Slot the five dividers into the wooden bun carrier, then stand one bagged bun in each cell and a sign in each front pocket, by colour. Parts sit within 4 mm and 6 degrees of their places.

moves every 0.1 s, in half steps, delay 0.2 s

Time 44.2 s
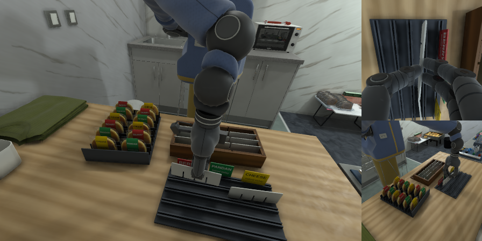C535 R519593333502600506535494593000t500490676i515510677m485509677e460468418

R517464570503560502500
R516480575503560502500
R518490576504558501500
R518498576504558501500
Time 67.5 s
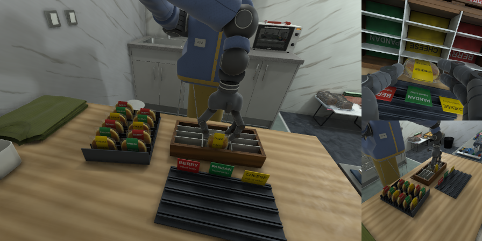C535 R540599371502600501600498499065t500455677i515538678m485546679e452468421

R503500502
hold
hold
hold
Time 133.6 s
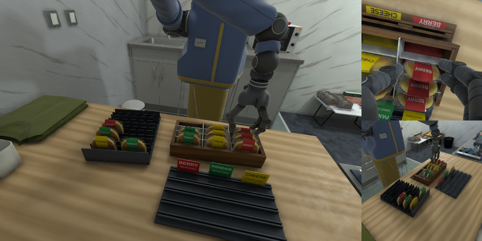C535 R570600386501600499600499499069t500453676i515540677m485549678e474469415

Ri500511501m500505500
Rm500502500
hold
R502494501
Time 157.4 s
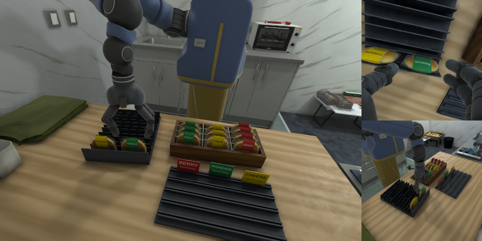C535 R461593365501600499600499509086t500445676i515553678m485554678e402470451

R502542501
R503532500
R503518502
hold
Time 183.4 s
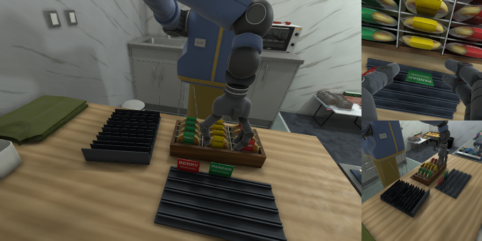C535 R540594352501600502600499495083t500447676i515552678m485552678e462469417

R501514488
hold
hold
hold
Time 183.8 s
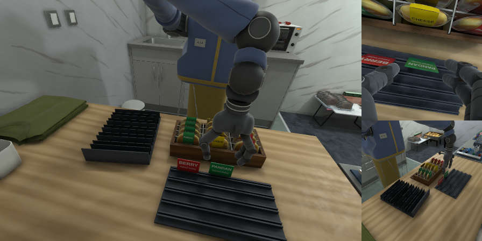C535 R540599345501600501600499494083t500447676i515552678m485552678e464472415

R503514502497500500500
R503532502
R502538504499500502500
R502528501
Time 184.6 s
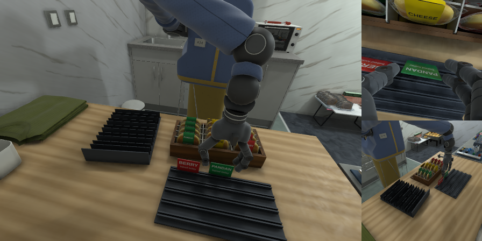C535 R540607345500600499600500494083t500447676i515552678m485552678e464477413

Rt500504500i500496500m500496500
Rt500511500i500488500m500488500
Rt500503500i500498500m500498500
Rt500502500i500498500m500498500
Ri500499500
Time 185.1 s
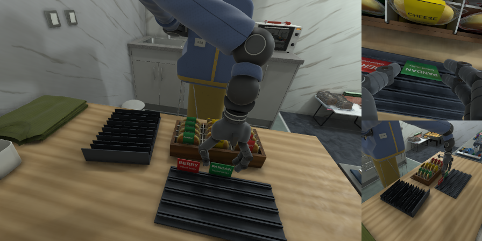C535 R540607345500600499600500494072t500452677i515546678m485547678e464477413

Rt500505499i500495499m500496499
Rt500508499i500493499m500494499
Rt500509499i500493499m500492499
R502494501
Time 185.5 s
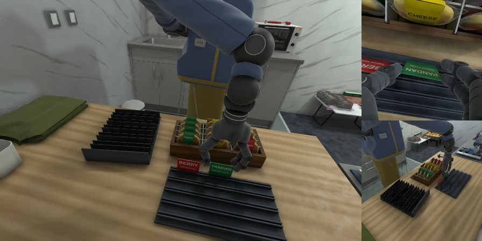C535 R540607345500600499600500494069t500453676i515542678m485547678e464477413

R502476501t500508499i500496499m500490499
R502452504i500497500e503474510
R500426514499500502500e499454519
R495412528500500503500m500489499e492444526
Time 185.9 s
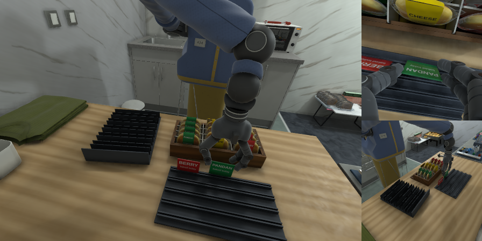C535 R540604345500600499600500494066t500455676i515537677m485548678e464476414

R488412548500498503500e481442531
R482422568502498504500e468444536
R474432589502498504500e457446541
R471442604504498505500
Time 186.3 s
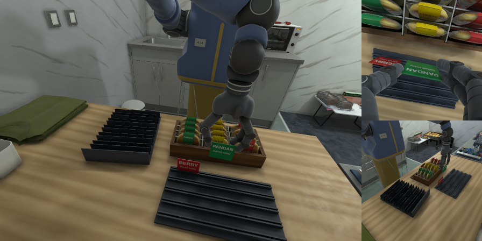C535 R538587353499600499600501495065t500455676i515536677m485548678e461464420

R466454618504498505500
R466466622504498505500e445464544
R464476624504496505500e449468542
R466488622505496506500e453478536
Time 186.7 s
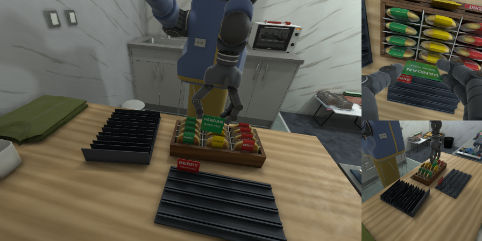C535 R532576374496600499600504497065t500455676i515536677m485548678e450453429

R470504613504498505500e457492526
R473522601504498505500e464504516
R479540583504498505500e474516502
R482554568e482528490
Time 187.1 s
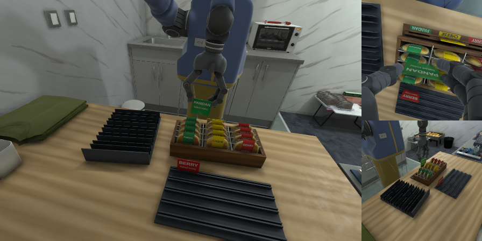C535 R524576401492600500600508499065t500455676i515536677m485548678e438447439

R488572552503498502500e493542475
R492582539502498504500e500550466
R497576522e507550466
R500558510
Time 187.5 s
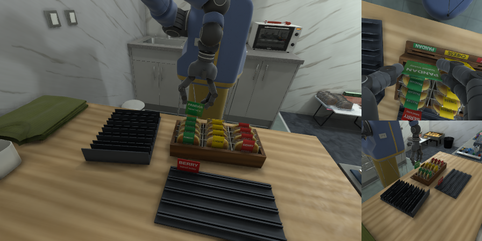C535 R520588411490599501599510500065t500455676i515536677m485548678e436452437

R501530506
R502508504
hold
hold
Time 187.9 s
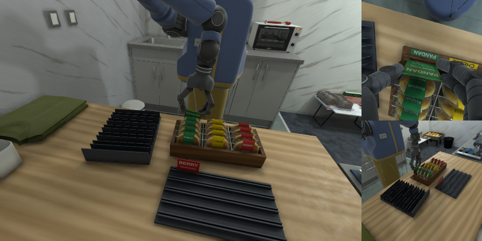C535 R520598413489599501599511500065t500455676i515536677m485548678e437460431

R502502501500498500500
R502508501499496502500
R500510503
R503510502
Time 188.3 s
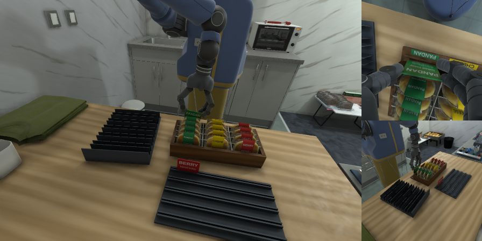C535 R520599413489599501599511502065t500455676i515536677m485548678e437460431

R506508502
R507508500
R504508501499500494500
R499510502500500490500
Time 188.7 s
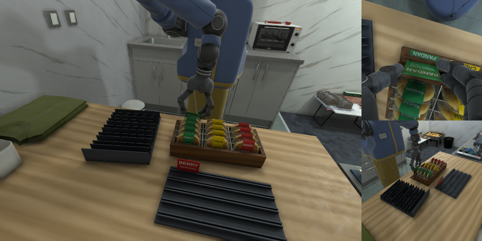C535 R520602413488599501599512502065t500455676i515536677m485548678e438462429

R490512503498500486500
R490512503498500486500
R493510503498500486500
R497506500
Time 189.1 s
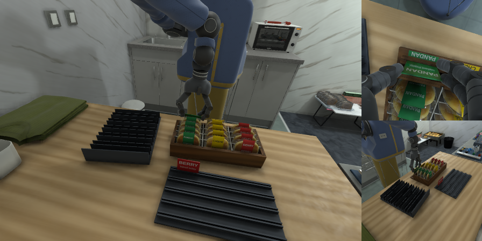C535 R519605414496600499600504502065t500454676i515536677m485547678e429467432

R500502503
hold
R503498502500500500500
hold
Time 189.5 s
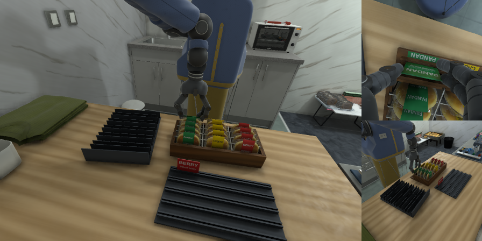C535 R518606414500600499600500502065t500454676i515536677m485547678e425469433

hold
hold
Rt500504500m500495500
Rt500501500m500499500
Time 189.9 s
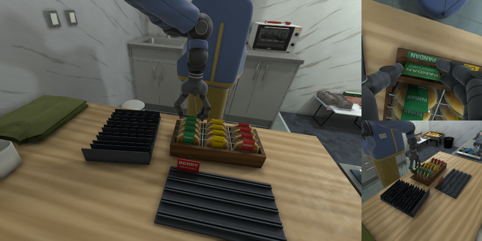C535 R518606414500600499600500502066t500454676i515536677m485548678e424469433

Rt500498500i500502500m500501500
Rt500497500i500503500m500503500
Rt500496500i500505500m500504500
Rt500493500i500512500m500507500
Rt500495500i500513501m500504500
Rt500497500m500500499
Rm500498500
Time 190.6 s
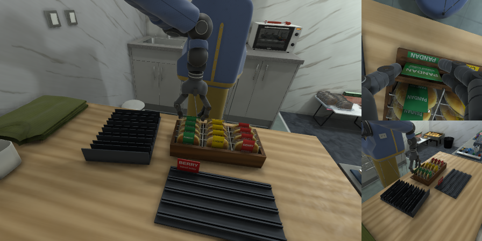C535 R518606414500600499600500502078t500448676i515544677m485553678e424469433

Ri500502500
R501484498e497488508
R501458496e493470520
R500438478e492462526
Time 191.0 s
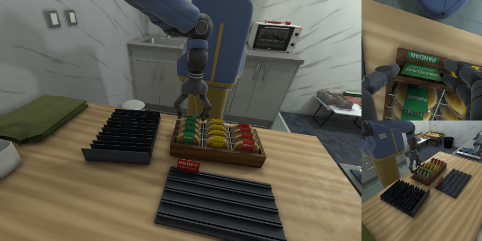C535 R518605414500600499600500502083t500447676i515551678m485552678e424468434

R499436453500502500500e494468523
R497450420e500480510
R495470392500504500500e512496494
R492488375500504500500e523508482
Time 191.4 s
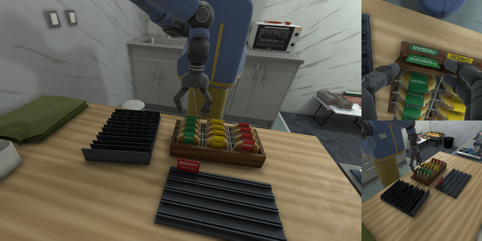C535 R518595409500600499600500502083t500447676i515551678m485552678e424462438

R491498369500504500500e528516473
R490502368499504502500e536520469
R491504367499504502500e542522464
R492508372497504500500e546526462
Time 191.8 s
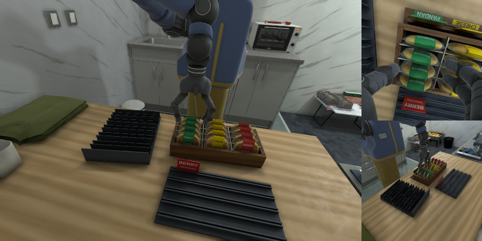C535 R516592384501600500600499499083t500447676i515551678m485552678e428462435

R492516379496504502500e548530460
R493526402e542534464
R496532436497502500500e529534472
R499528470
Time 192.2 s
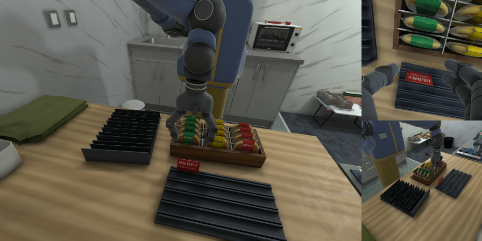C535 R513594358501600501600499496083t500447676i515551678m485552678e438467427

R500514493
hold
R503498502
hold
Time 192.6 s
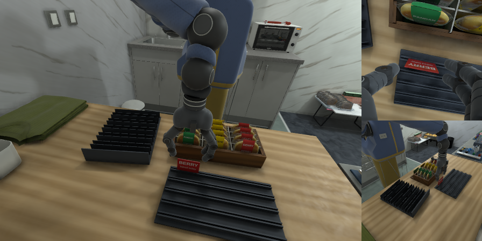C535 R512599348501600500600499495083t500447676i515551678m485552678e442471423

R503510500
R504526498
R504538498
R503538500
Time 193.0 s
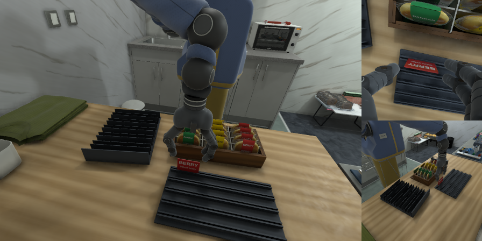C535 R512600348501600499600499495083t500447676i515551678m485552678e442471423

R502526501499500502500
R502510504
hold
R503498502
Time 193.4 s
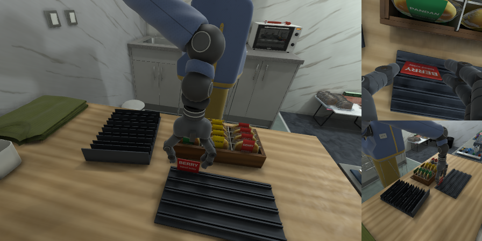C535 R512608348500600499600500495083t500447676i515551678m485552678e442477421

hold
Rt500509500i500492500m500492500
Rt500502500i500499500m500499500
Rt500505500i500496500m500496500
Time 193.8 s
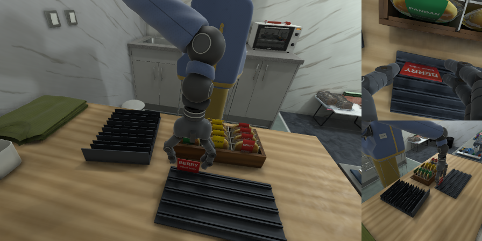C535 R512608348500600499600500495080t500448676i515550678m485551678e442477421

Rt500505500i500495500m500495500
Rt500505500i500495500m500495500
Rt500499500i500495500m500500499
Rt500501500i500499500m500499500
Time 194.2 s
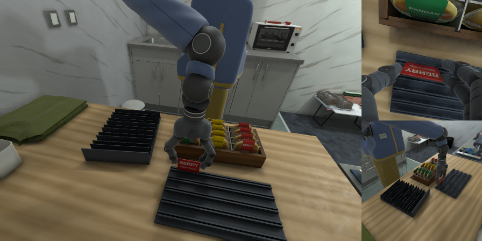C535 R512608348500600499600500495072t500453677i515546678m485548678e442477421

Rt500505500i500498500m500496500
Rt500508499i500496499m500493499
Rt500509499i500495499m500492499
R502486501t500509499i500495499m500491499
R503464502m500490499
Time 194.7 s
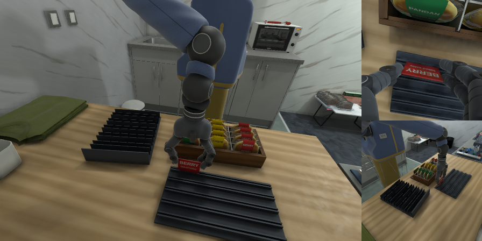C535 R512608348500600499600500495067t500455676i515540678m485548678e442477421

R510440507m500489499e506464512
R519422515500500503500
R534416529
R549422544500498503500
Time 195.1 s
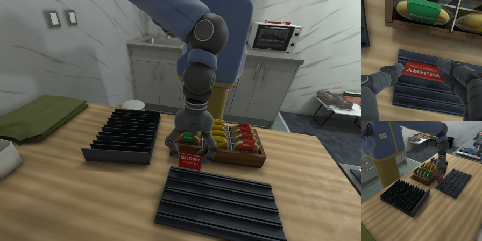C535 R513600349500600499600500495065t500455677i515537677m485548678e442473422

R567432561502498504500e529456511
R580440573502498504500e541456507
R590450580502498504500e547464503
R594460585502498504500e549472500
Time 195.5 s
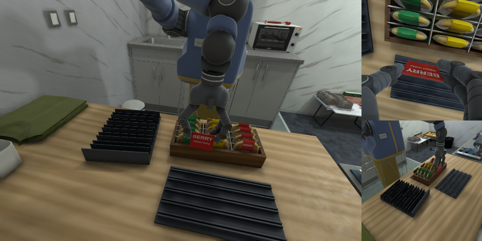C535 R524584359498600499600502496065t500455677i515537677m485548678e446462426

R595468588504498505500e555478495
R596474589504498505500e559480492
R597482588502498504500e563486490
R596492587502498504500e567492488
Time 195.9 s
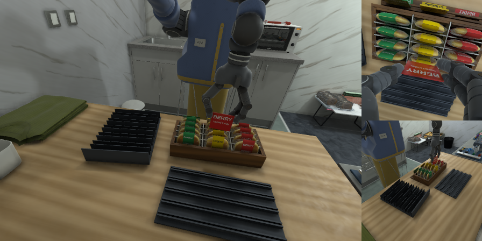C535 R546576379494600500600506498065t500455677i515537677m485548678e459453426

R589504582502498504500e566502485
R579516572e564512481
R567532561503498502500e557522479
R557546552e553532473
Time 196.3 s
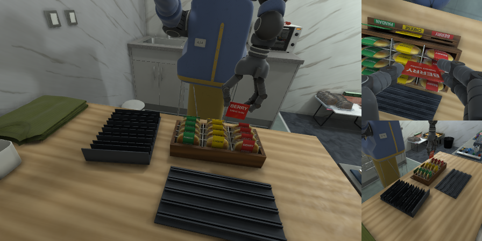C535 R564577396491600500600509499065t500455677i515537677m485548678e474452424

R545562541502498501500e547542472
R533574530e541550470
R521576522500500503500
R511564512
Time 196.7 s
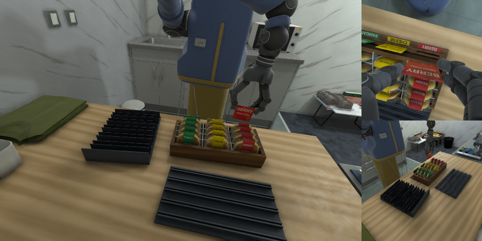C535 R573587404489599501599511500065t500455677i515537677m485548678e482456420

R505544506
hold
R500502503
hold
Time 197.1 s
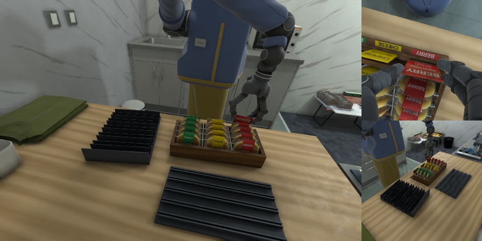C535 R575600406488599502599512500065t500455677i515537677m485548678e488466415

hold
hold
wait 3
R499502502500498500500
R496506502
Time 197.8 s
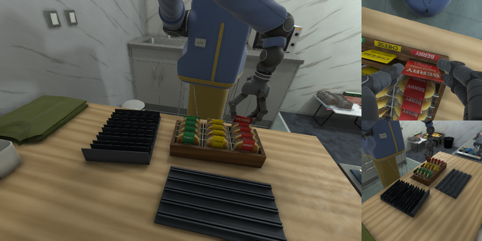C535 R575599406488599502599512500065t500455677i515537677m485548678e488466415

R496510502499498502500
R499510502
R504510501
R507508500
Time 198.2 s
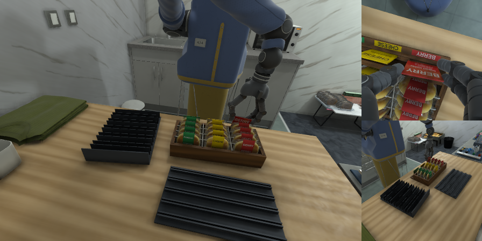C535 R574602406488599501599512502065t500455677i515537677m485548678e488467414

R503508502501500496500
R498510503500500490500
R490512503498500486500
R488512504497500483500
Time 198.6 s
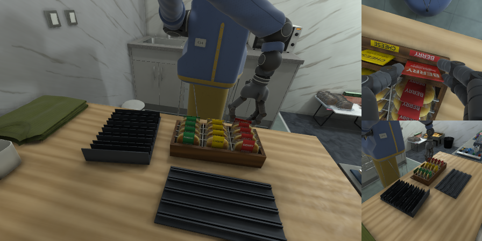C535 R575603406489599501599511502065t500455677i515537677m485548678e488468414

R490510503499500487500
R495506504499500492500e470510501
R500502503
hold
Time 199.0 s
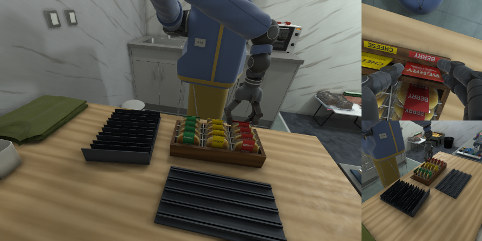C535 R573606406499600500600501502065t500455677i515537677m485548678e477472413

hold
hold
R502500501t500506499m500492499
Rt500502500m500497500
Rt500499500i500501500m500501500
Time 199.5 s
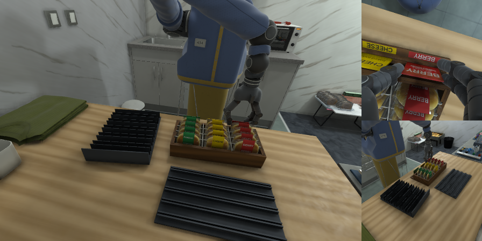C535 R573607406500600499600500501065t500456677i515537677m485549678e476472413

Rt500498500i500502500m500502500
Rt500496500i500504500m500503500
Rt500496500i500505500m500504500
Rt500493500i500512501m500506500
Rt500495500m500502500
